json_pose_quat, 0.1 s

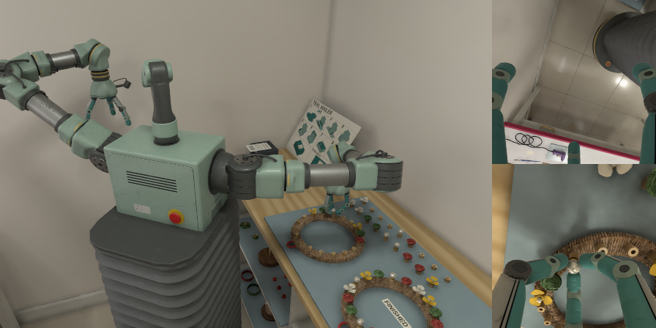R 419 -430 880, 0 0 -100, -89 -46 0, 16, tips 0 -17 146, 14 8 146, -13 7 146. L 264 399 1198, 0 0 -100, 0 -100 0, 142, tips 0 82 147, 71 -41 147, -71 -41 147. Base. Camera -695 -488 1657, 83 30 -48, 34 -94 -1
{"right": {"position": [0.419, -0.430, 0.880], "rotation": [0.001, -0.855, 0.518, 0.000], "gripper": 0.016, "thumb": [0.000, -0.017, 0.146], "index": [0.014, 0.008, 0.146], "middle": [-0.013, 0.007, 0.146]}, "left": {"position": [0.264, 0.399, 1.198], "rotation": [0.001, 1.000, 0.000, -0.001], "gripper": 0.142, "thumb": [0.000, 0.082, 0.147], "index": [0.071, -0.041, 0.147], "middle": [-0.071, -0.041, 0.147]}, "base": [0.000, 0.000, 0.000]}

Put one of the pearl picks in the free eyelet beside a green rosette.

{"right": {"position": [0.419, -0.429, 0.880], "gripper": 0.022, "thumb": [0.000, -0.020, 0.146], "index": [0.017, 0.010, 0.146], "middle": [-0.016, 0.009, 0.146]}, "left": {"rotation": [0.001, 1.000, 0.000, 0.000]}}
